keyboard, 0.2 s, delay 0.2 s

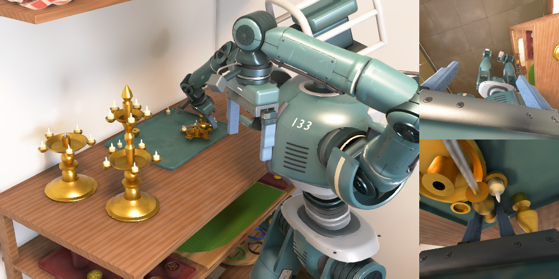R 25 896 1924, 40 89 24, -53 1 85, 28. L 82 453 904, 0 100 0, -45 0 89, 110. Base. Camera 921, 1 45 89, 100 -2 0

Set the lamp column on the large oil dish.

R> a7 r36 s8 k1 j1 x11
